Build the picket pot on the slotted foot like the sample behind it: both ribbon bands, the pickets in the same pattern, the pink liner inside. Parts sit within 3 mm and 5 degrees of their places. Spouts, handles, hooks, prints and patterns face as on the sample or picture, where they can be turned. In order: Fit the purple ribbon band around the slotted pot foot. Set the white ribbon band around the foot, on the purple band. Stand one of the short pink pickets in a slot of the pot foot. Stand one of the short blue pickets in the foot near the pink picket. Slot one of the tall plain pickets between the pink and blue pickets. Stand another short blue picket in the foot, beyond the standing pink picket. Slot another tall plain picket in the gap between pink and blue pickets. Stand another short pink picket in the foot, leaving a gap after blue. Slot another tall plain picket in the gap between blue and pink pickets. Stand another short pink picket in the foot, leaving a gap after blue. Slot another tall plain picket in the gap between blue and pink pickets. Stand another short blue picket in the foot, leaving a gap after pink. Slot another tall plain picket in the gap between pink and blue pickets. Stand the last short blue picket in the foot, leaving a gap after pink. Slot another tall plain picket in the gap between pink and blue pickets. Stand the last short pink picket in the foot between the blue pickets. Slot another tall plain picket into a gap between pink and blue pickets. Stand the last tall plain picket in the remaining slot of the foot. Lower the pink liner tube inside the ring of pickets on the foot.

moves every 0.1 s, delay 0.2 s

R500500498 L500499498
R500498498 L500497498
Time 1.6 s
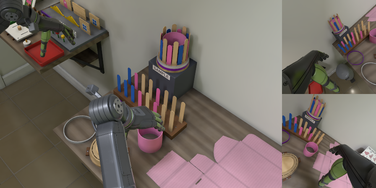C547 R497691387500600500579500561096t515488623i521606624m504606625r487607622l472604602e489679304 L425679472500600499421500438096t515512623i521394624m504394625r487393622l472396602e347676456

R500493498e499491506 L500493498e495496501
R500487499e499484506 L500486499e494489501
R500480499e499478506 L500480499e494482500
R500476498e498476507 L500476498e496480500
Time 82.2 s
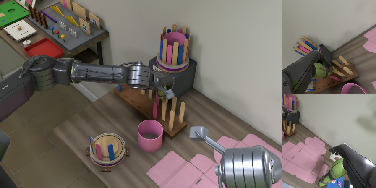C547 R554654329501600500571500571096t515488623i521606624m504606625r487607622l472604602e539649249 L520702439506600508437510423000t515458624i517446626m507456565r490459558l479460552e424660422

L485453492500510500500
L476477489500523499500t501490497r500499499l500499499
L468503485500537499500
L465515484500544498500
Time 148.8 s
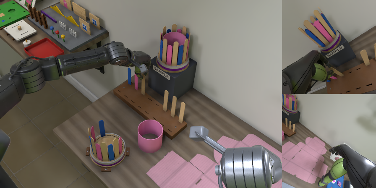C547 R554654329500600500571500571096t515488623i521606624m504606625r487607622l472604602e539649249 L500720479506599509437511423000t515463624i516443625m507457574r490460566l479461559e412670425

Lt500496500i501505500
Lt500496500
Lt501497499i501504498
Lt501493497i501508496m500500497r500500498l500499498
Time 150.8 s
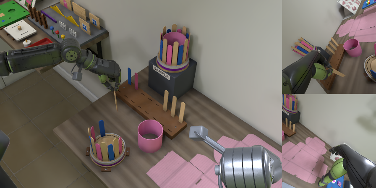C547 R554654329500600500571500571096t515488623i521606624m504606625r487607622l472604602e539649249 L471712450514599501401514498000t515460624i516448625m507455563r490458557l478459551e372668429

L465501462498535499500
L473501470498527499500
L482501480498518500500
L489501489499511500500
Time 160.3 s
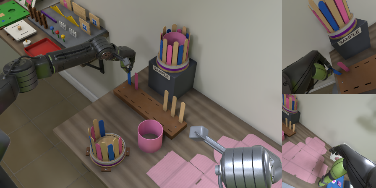C547 R554654329500600500571500571096t515488623i521606624m504606625r487607622l472604602e539649249 L485726494506599508437510423000t515461624i517448625m506457572r490460564l479461558e406671427

L499492499m500500497l501499498
L498484498m500500497r500500497l500499498
L492479492500501500500
L485481482500502500500m500500497r500499497l500500498
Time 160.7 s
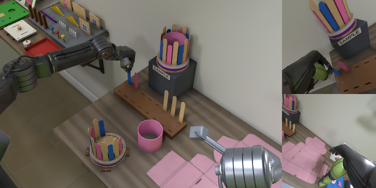C547 R554654329500600500571500571096t515488623i521606624m504606625r487607622l472604602e539649249 L485724494506599508437510423000t515460624i516447625m506457569r490460561l479460555e404670428

L482488465500505500500
L483495448499508500500m500500497r500499498l500499498e455498504
L488499439499509501500e464497502
L492500437499509501500e472498500
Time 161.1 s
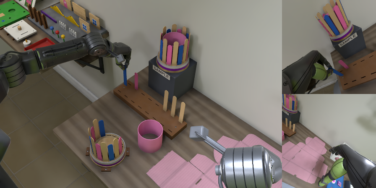C547 R554654329500600500571500571096t515488623i521606624m504606625r487607622l472604602e539649249 L480717483506599509433511427000t515460624i516447625m506456566r490459558l479460553e388668430

L495500436499509501500m500499498r499499499l500499499
L495500435499509500500
L495499435499509500500
L494500437498509501500r500499499
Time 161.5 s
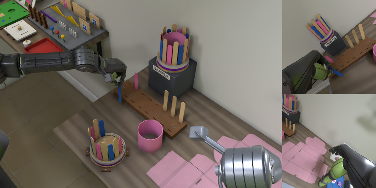C547 R554654329500600500571500571096t515488623i521606624m504606625r487607622l472604602e539649249 L477716456507599508424510436000t515460624i517447625m506456563r490458557l478458551e378668430

L495500437498509501500
L495500440499508500500e501500500
L496501448499507500500e505501500
L497502460499505501500
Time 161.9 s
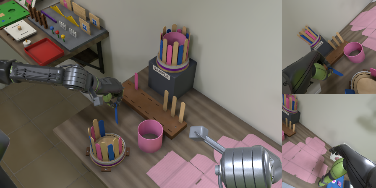C547 R554654329500600500571500571096t515488623i521606624m504606625r487607622l472604602e539649249 L476715430507600505417509446000t515460624i517448625m506455563r490457556l478458551e376669429

L497502474
L498501485500501500500
L499501493
hold
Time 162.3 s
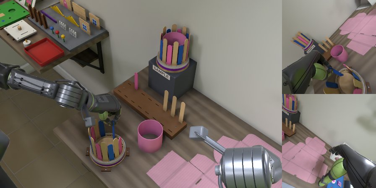C547 R554654329500600500571500571096t515488623i521606624m504606625r487607622l472604602e539649249 L475715415507600504414508450000t515460624i517448625m506455563r490457556l478458551e378671429

hold
hold
hold
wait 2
L506503502
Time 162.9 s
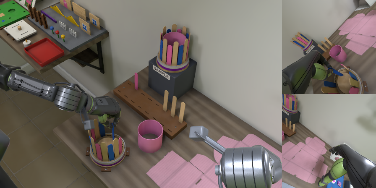C547 R554654329500600500571500571096t515488623i521606624m504606625r487607622l472604602e539649249 L475715414507600505413509451000t515460624i517448625m506455563r490457556l478458551e379671429

L512505504
L514506503
L512506503
L508506503
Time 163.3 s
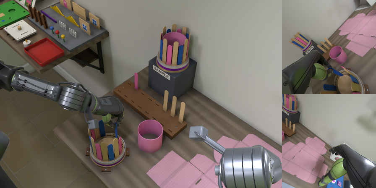C547 R554654329500600500571500571096t515488623i521606624m504606625r487607622l472604602e539649249 L479717415507600504413508451000t515460624i517448625m506455563r490457556l478458551e382672429

L504505502
hold
L500502500t502492498
hold
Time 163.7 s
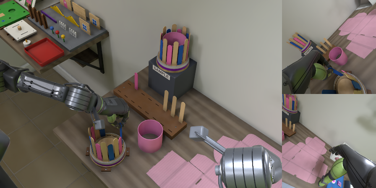C547 R554654329500600500571500571096t515488623i521606624m504606625r487607622l472604602e539649249 L481719416507600504413508451000t515460624i517448625m506455563r490457556l478458551e384673429

hold
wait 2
L499501500
L499504501
L499506502
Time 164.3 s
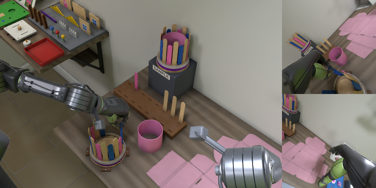C547 R554654329500600500571500571096t515488623i521606624m504606625r487607622l472604602e539649249 L481719416507600505413509451000t515460624i516447625m506455563r490457556l478458551e384673429

L499505501
L499505500
hold
hold
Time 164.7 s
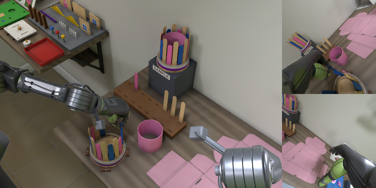C547 R554654329500600500571500571096t515488623i521606624m504606625r487607622l472604602e539649249 L482720417508600505413509451000t515460624i516447625m506455563r490457556l478458551e384674429

L499500499
L499498499
L498498498
hold
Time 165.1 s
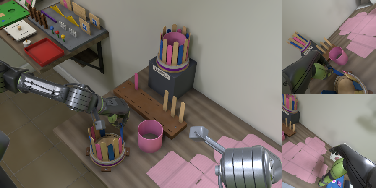C547 R554654329500600500571500571096t515488623i521606624m504606625r487607622l472604602e539649249 L481719417507600505413509451000t515460624i516447625m506455563r490457556l478458551e384674429

L498500499
hold
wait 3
L499501500500501500500
L499501501
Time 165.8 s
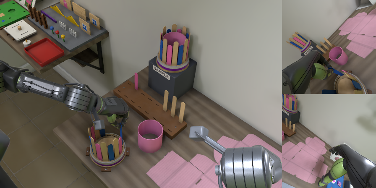C547 R554654329500600500571500571096t515488623i521606624m504606625r487607622l472604602e539649249 L481719416507600505413509451000t515460624i516447625m506455563r490457556l478458551e384673429

L499501501500501500500
hold
L499503500
L499506500
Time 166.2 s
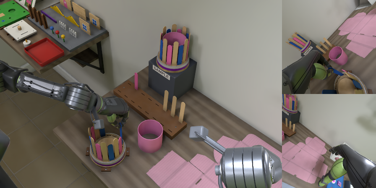C547 R554654329500600500571500571096t515488623i521606624m504606625r487607622l472604602e539649249 L481719417507600504413508452000t515460624i516447625m506455563r490457556l478458551e384673429

hold
hold
hold
L499506498501501499500
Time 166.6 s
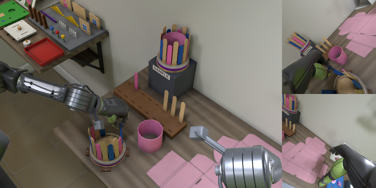C547 R554654329500600500571500571096t515488623i521606624m504606625r487607622l472604602e539649249 L481720417507600504413508452000t515460624i516447625m506455563r490457556l478458551e383674429

L499510497502502499500
L498513497
L498514498
L499512500
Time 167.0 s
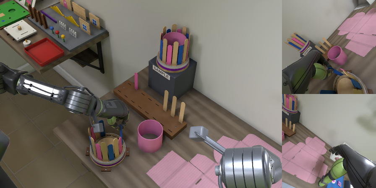C547 R554654329500600500571500571096t515488623i521606624m504606625r487607622l472604602e539649249 L481723416508599506412510454000t515460624i516447625m506455563r490457556l478458551e383675428

L499509500
hold
hold
hold
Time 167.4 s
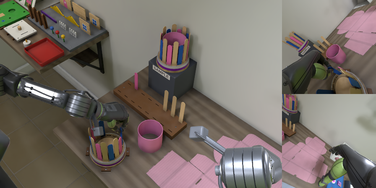C547 R554654329500600500571500571096t515488623i521606624m504606625r487607622l472604602e539649249 L481726416508599506412510454000t516460624i516447625m506455563r490457556l478458551e383677428

L499502501
hold
L498502501
hold
L499502501
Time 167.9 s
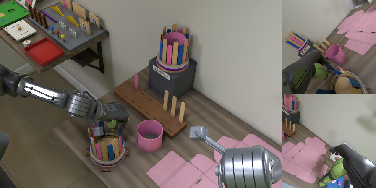C547 R554654329500600500571500571096t515488623i521606624m504606625r487607622l472604602e539649249 L481726416508599506412510454000t516460624i516447625m506455563r490457556l478458551e383677428

hold
hold
L499503500
hold
L499504500
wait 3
L499503500t501496499i501504499
